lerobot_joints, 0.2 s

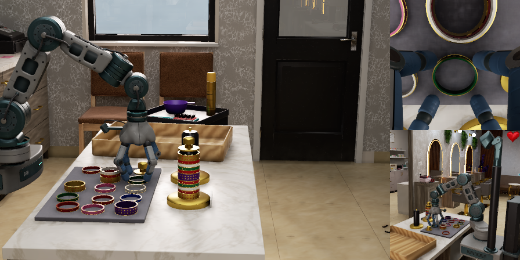R joints 45 -57 19 109 0 52 -39, 536 -41 929, 0 0 -100, 63 78 0, 65, tips 0 -42 157, 42 0 157, 0 42 157, -43 0 157. Torso joints 592. Base. Camera 983 -1840 1494, -15 96 -23, 99 15 0
{"j1.pos": 45.1, "j2.pos": -57.2, "j3.pos": 19.2, "j4.pos": 109.1, "j5.pos": 0.0, "j6.pos": 51.8, "j7.pos": -38.9, "grip.pos": 41, "thumb_x.pos": 0.0, "thumb_y.pos": -41.9, "thumb_z.pos": 157.5, "index_x.pos": 41.9, "index_y.pos": 0.0, "index_z.pos": 157.3, "middle_x.pos": 0.0, "middle_y.pos": 42.3, "middle_z.pos": 157.3, "ring_x.pos": -42.6, "ring_y.pos": 0.0, "ring_z.pos": 157.3, "t1.pos": 592.1, "forward.pos": 0.0, "left.pos": 0.0, "turn_left.pos": 0.0}

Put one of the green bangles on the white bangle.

{"j1.pos": 45.2, "j2.pos": -57.2, "j3.pos": 20.0, "j4.pos": 109.5, "j5.pos": 0.1, "j6.pos": 50.5, "j7.pos": -38.9, "grip.pos": 41, "thumb_x.pos": 0.0, "thumb_y.pos": -42.3, "thumb_z.pos": 157.5, "index_x.pos": 42.0, "index_y.pos": 0.0, "index_z.pos": 157.2, "middle_x.pos": 0.0, "middle_y.pos": 42.4, "middle_z.pos": 157.2, "ring_x.pos": -42.4, "ring_y.pos": 0.0, "ring_z.pos": 157.2, "t1.pos": 592.1, "forward.pos": 0.0, "left.pos": 0.0, "turn_left.pos": 0.0}
